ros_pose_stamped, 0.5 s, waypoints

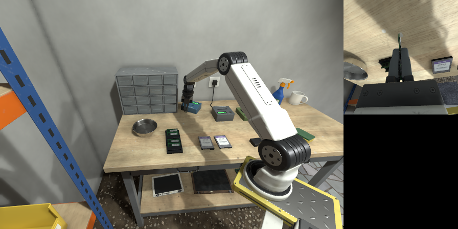R 611 -256 104, 1 8 -100, -87 -49 -5, 3. Camera 167 412 586, 54 -64 -55, -76 -65 0
pose: {position: {x: 0.6109, y: -0.2557, z: 0.1042}, orientation: {x: -0.862, y: 0.505, z: 0.017, w: 0.038}}
gripper: {position: 0.0026}

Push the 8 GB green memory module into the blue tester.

pose: {position: {x: 0.6297, y: -0.3270, z: 0.1081}, orientation: {x: -0.962, y: 0.249, z: -0.082, w: 0.077}}
gripper: {position: 0.0002}
